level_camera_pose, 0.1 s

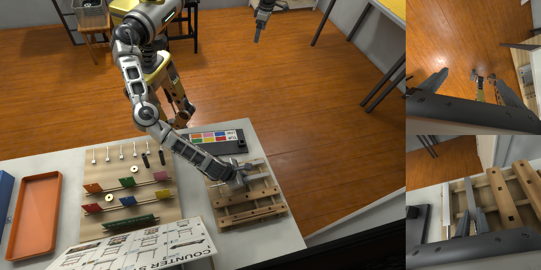R 199 863 381, 65 74 16, 23 0 -97, 15. L 296 645 1046, 0 100 0, -41 0 -91, 110. Base. Camera 898, 2 83 56, 100 -3 0
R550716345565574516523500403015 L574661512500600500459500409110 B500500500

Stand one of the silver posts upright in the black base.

R550714345565574516523500403000
